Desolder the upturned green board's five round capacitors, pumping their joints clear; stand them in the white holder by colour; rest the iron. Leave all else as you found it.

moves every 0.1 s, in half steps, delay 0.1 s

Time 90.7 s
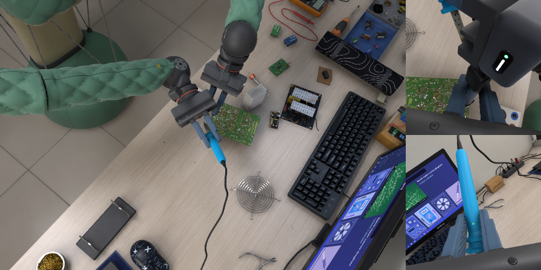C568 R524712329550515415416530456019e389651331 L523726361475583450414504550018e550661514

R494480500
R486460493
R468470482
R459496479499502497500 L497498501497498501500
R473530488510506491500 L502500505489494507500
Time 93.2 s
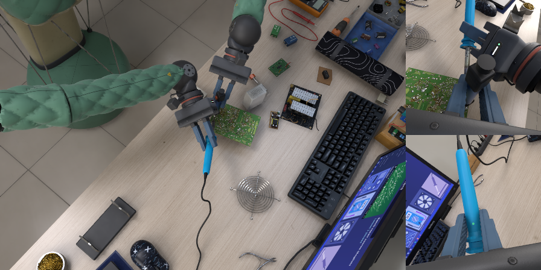C568 R523731334539529412418554482019e396669330 L528728367470557424406497535018e555678533

L496500499501500498500
hold
hold
L498500499500500500500
R499496504
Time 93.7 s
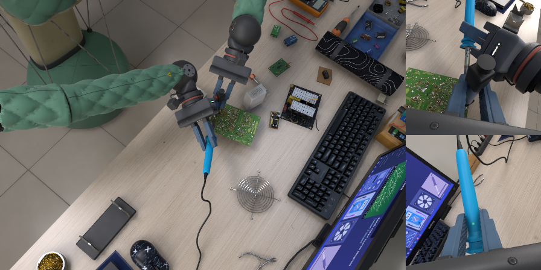C568 R523731334539529412418554482019e396669329 L527728366470558424406497535018e555678533

hold
hold
R497498501503500499500
hold
hold
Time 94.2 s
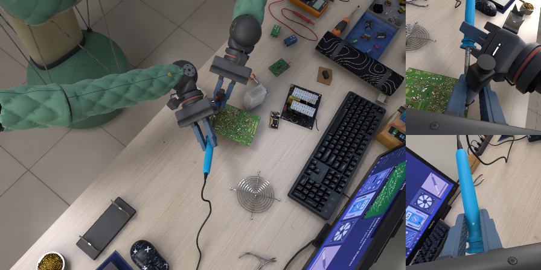C568 R523731334539529412418554482019e396669330 L528728366470558424406497535018e555678533

hold
hold
hold
hold
hold
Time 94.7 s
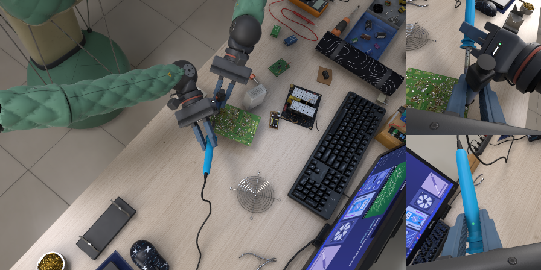C568 R523731334539529412418554482019e396669329 L528728366470558424406497535018e555678533

hold
hold
hold
L496500501
L492500499502500494500e498488482
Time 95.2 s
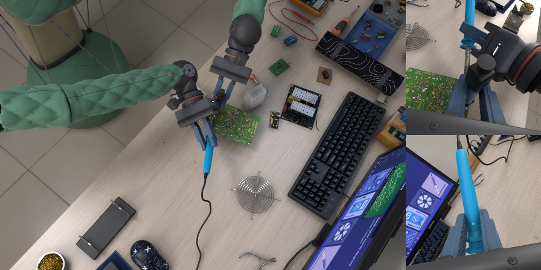C568 R523731334539529412418554482019e396669329 L528728366470558424406497535018e555678533

L487500495504500489500e495472473
L489500496504500489500e496480475
R497496501 L492498497e500506483
R498490499 L502492501498500506500e504530495
R498480495497500501500 L504486501498502510500
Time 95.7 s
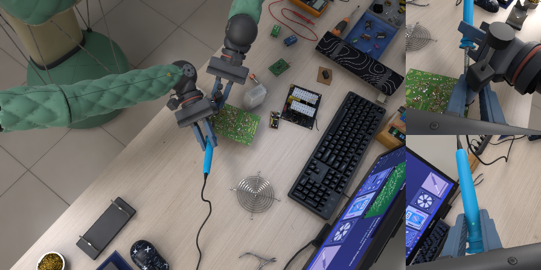C568 R523731334539529413418555481019e395669329 L527728366473561425406502535018e554672531

R489448483489496507500 L498482495506506500500
R479418471480490514500e471448498 L488484487517512487500
R473400464476484519500e460428500 L480486480526516482500
R474398465474484518500 L482490480527516480500
R478400468474484518500 L483490481527516480500
